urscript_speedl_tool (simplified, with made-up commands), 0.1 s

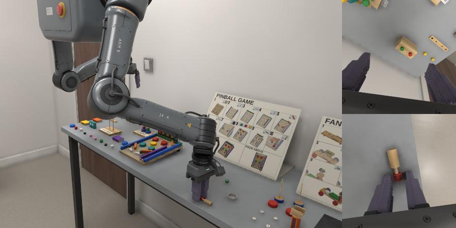R 115 520 805, 0 100 0, -75 0 -67, 25. L -225 284 1528, 11 97 20, -94 3 33, 94. Base. Camera 536, 1 28 96, 100 -3 0

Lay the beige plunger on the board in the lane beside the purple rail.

right: speedl(in_tool([-0.003, 0.000, 0.001, 0.00, 0.00, 0.00]), a=5)
right: rq_move(255)
left: speedl(in_tool([0.000, 0.000, 0.000, 0.00, 0.00, 0.00]), a=5)
left: rq_move(0)
set_base([0.000, 0.000, 0.00])
